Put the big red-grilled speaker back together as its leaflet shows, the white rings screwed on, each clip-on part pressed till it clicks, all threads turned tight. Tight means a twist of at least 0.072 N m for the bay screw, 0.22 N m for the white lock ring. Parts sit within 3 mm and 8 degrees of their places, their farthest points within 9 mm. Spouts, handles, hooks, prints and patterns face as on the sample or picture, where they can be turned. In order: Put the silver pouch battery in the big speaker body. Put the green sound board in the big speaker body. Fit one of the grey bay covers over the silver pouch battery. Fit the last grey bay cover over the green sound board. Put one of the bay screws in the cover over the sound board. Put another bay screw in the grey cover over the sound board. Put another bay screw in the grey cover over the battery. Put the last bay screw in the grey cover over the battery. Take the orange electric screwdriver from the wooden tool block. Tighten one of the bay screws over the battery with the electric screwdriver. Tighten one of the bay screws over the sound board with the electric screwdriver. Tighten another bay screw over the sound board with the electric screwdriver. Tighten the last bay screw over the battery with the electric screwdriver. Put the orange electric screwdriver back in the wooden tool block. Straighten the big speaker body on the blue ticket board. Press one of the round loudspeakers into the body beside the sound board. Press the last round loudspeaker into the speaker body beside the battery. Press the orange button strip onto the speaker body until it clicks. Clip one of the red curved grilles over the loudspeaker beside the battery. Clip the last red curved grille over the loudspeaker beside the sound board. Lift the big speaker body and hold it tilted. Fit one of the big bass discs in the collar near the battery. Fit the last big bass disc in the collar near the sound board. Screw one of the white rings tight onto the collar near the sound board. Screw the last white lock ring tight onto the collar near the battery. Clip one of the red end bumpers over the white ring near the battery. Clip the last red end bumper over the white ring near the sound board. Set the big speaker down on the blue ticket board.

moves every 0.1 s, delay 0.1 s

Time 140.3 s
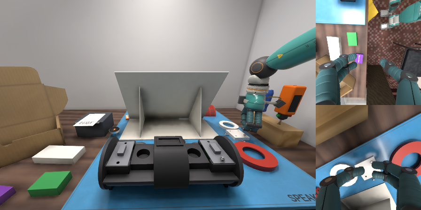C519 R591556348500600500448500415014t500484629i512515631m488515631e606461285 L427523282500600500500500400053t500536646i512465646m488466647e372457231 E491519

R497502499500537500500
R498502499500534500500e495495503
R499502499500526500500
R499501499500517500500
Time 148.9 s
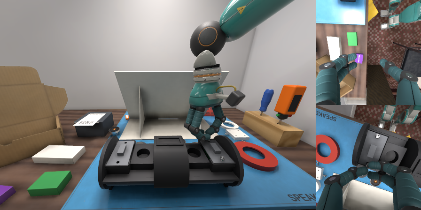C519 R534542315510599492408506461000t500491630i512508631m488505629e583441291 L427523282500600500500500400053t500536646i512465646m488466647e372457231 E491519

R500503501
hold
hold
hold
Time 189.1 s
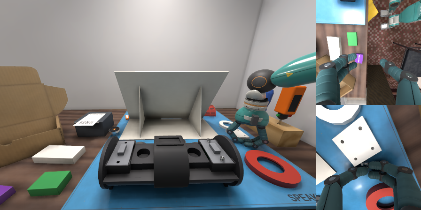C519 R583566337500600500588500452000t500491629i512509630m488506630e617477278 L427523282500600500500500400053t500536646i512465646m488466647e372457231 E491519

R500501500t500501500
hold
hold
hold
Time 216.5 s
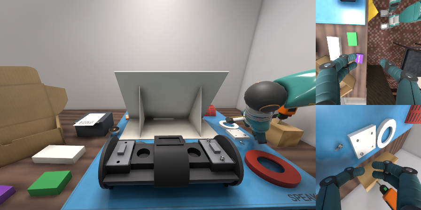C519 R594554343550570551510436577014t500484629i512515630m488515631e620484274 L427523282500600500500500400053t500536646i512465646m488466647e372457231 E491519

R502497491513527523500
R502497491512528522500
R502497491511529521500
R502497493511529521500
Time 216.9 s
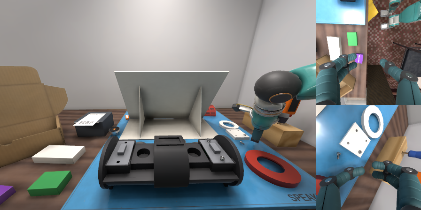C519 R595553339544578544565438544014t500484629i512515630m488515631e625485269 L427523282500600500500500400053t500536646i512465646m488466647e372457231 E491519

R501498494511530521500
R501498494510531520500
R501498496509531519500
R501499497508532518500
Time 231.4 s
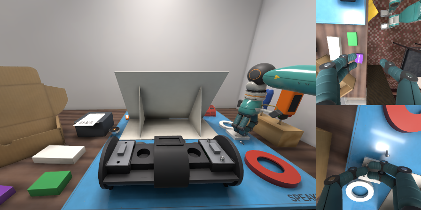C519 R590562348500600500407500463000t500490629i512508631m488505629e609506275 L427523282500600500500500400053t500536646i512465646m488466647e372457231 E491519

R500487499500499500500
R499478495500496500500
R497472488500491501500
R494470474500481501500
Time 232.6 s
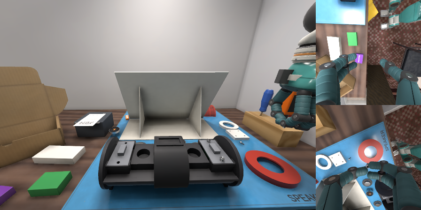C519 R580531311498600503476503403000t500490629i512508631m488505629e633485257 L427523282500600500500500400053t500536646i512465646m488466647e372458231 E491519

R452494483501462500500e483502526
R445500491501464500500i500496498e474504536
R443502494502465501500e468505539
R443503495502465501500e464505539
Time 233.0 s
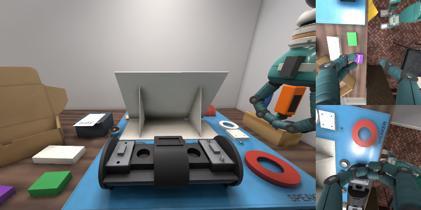C519 R557527301496600504538505408000t500490629i512508631m488505629e623486270 L427523282500600500500500400053t500536646i512465646m488466647e372458231 E491519

R443503495502465500500e460501538
R442502495503465500500e455503535
R442503495503465500500e453500531
R443504495503465500500e452496528
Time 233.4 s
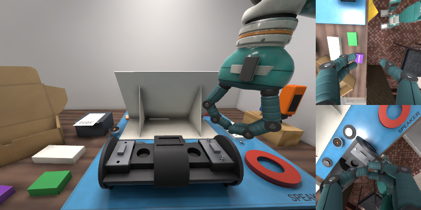C519 R531528299494600505581507441000t500490629i512508631m488505629e604486286 L427523282500600500500500400053t500536646i512465646m488466647e372457231 E491519

R443502495503465500500e450497524
R443503494503465500500
R443503495503465500500
R444503495503466500500
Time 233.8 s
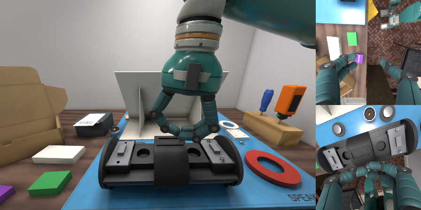C519 R509530297493600506599508485000t500490629i512508631m488505629e586486294 L427523282500600500500500400053t500536646i512465646m488466647e372457231 E491519

R447503495504469500500
R458508496503475500500
R470514498502482500500
R484515500501490500500
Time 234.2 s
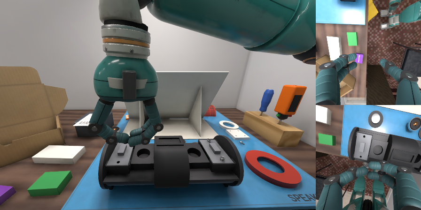C519 R485533295491599507594506534000t500490629i512508631m488505629e562486297 L427523282500600500500500400053t500536646i512465646m488466647e373457231 E491519

R495512501
R500507500
R500503500
hold
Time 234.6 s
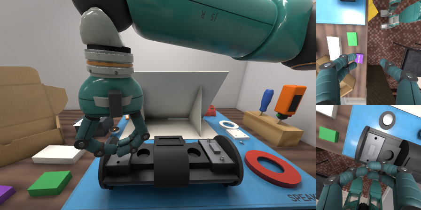C519 R482537295491599507592505540000t500490629i512508631m488505629e561487297 L427523282500600500500500400053t500536646i512465646m488466647e372457231 E491519

hold
R501504500
R501508499
R500510499
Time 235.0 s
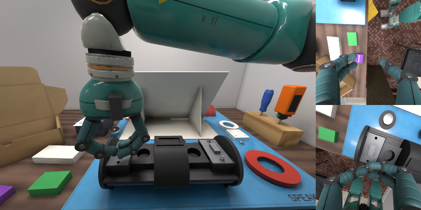C519 R482539295491599507592505539000t500490629i512508631m488505629e561488297 L427523282500600500500500400053t500536646i512465646m488466647e372457231 E491519

R499509500
hold
R500502500
hold
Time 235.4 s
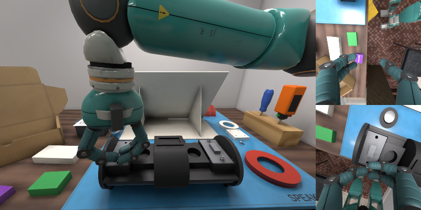C519 R482541295491599507592505539000t500490629i512508631m488505629e561490297 L427523282500600500500500400053t500536646i512465646m488466647e372457231 E491519

R500500500t500502500i500495497
hold
R499500501
R499501502
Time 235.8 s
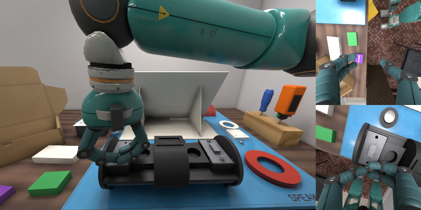C519 R482542295491599507592506539000t500490630i512507630m488505629e561490297 L427523282500600500500500400053t500536646i512465646m488466647e372457231 E491519

hold
R500502500
R500503499i500497498
R500503498t500501499i500497499m500500501
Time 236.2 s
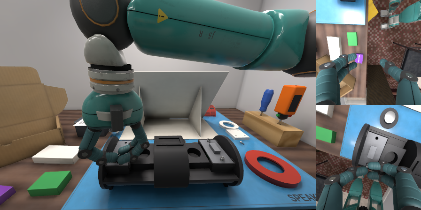C519 R481542295491599507592506539000t500490630i512507630m488505629e561490296 L427523282500600500500500400053t500536646i512465646m488466647e372457231 E491519

R500502499
hold
Rt500502499i500498499
hold
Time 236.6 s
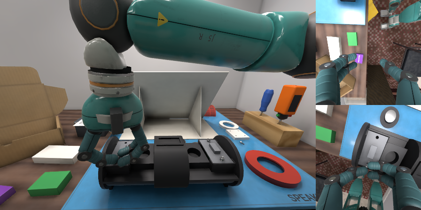C519 R481543295491599507592506539000t500490630i512507630m488505630e561490296 L427523282500600500500500400053t500536646i512465646m488466647e372457231 E491519

hold
hold
hold
R500501501
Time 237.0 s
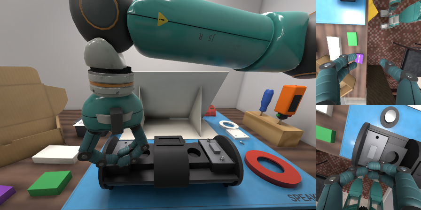C519 R481543295491599507592506539000t500490630i512507630m488505630e561490296 L427523282500600500500500400053t500536646i512465646m488466647e372457231 E491519

R500502501
R500502500
R500502500
Rm500499499
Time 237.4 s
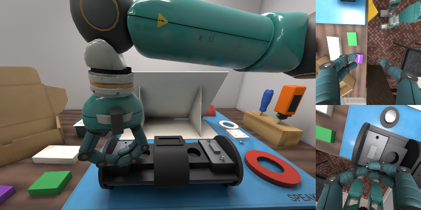C519 R481543295491599507592506539000t500490630i512507630m488505630e561491296 L427523282500600500500500400053t500536646i512465646m488466647e372457231 E491519

Rt500503498i500497499
hold
R500500500
R500498500
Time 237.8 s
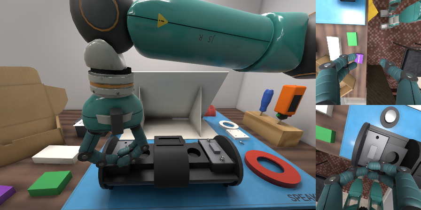C519 R481543295491599507592506539000t500490629i512507630m488504629e561490296 L427523282500600500500500400053t500536646i512465646m488466647e372457231 E491519

R501496500
R501495500i500498500
Ri500499500m500499500
R500499500t500501500i500499500
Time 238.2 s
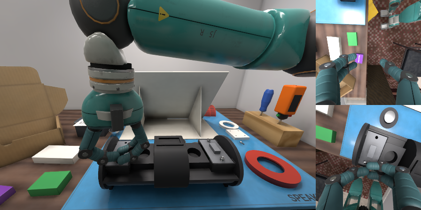C519 R482541295491599507592506539000t500493628i512504630m488504629e561490297 L427523282500600500500500400053t500536646i512465646m488466647e372457231 E491519

Rt500502499i500498499m500498499
hold
Rt500502499
R500499500i500499500m500499500
R500497500t500498500i500503500m500503500
R500494500t500493501i500509501m500509501
R500492500t500491502i500511501m500511501
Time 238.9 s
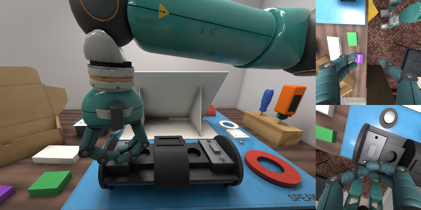C519 R482540295491599507592505539000t500492628i512505629m488505629e561489297 L427523282500600500500500400053t500536646i512465646m488466647e372457231 E491519

R500491500m500509501
R500492500
R500494500t500498500
hold
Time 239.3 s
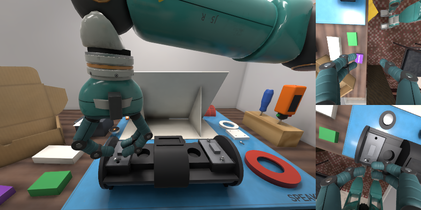C519 R482537295491599507592506539013t500485630i512515630m488514630e561487297 L427523282500600500500500400053t500536646i512465646m488466647e372457231 E491519

hold
hold
R500500500501495498500t500502500
R499500501501488496500t500504498i500498499m500498499
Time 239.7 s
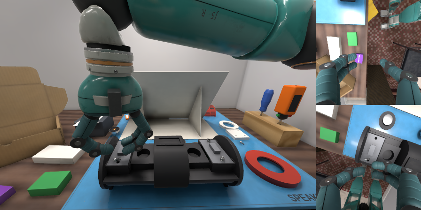C519 R482536295491599507591505540014t500484630i512515630m488515630e561486297 L427523282500600500500500400053t500536646i512465646m488466647e372457231 E491519

R498501501502480494500t500502499i500499500m500499500
R498501501502474492500t500504498i500497499m500497499
R498501501502471490500t500505497i500495498m500496498
R498501502501471490500t500499502i500500501m500500501
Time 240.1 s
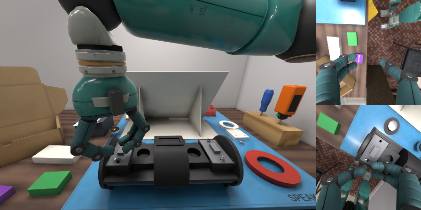C519 R481537296499600509574495568008t500488628i512513630m488513630e555482298 L427523282500600500500500400053t500536646i512465646m488466647e372457231 E491519

R498502502500471490500t500497502
R498501502499470490500
R498501501499470489500
R499502501498472489500
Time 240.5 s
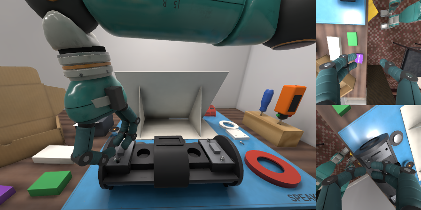C519 R481537296511599511535486593010t500486629i512513631m488513631e548478297 L427523282500600500500500400053t500536646i512465646m488466647e372457231 E491519

R498504501497476491500
R499505501498482494500
R500507500499490497500
R500508501
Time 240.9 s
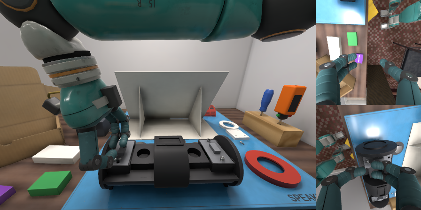C519 R480539297519597513502486599010t500486629i512513631m488513631e543477296 L427523282500600500500500400053t500536646i512465646m488466647e372457231 E491519

hold
R500502500500500500500
hold
hold
R500502500
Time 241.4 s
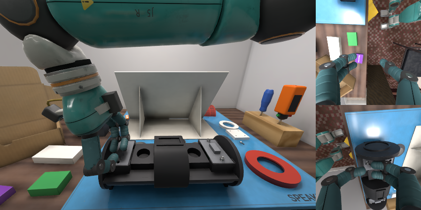C519 R480541297519597513500486599010t500486629i512513631m488513631e543478296 L427523282500600500500500400053t500536646i512465646m488466647e372457231 E491519

R499503500
R499504499
R500505499
R500505500
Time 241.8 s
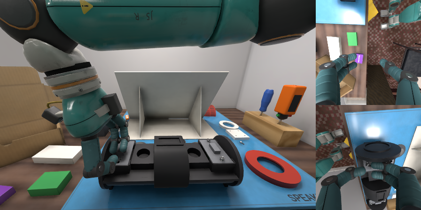C519 R480542297519597513500486599010t500486629i512513631m488513631e543478296 L427523282500600500500500400053t500536646i512465646m488466647e372457231 E491519

R499504500
hold
R500501500
hold
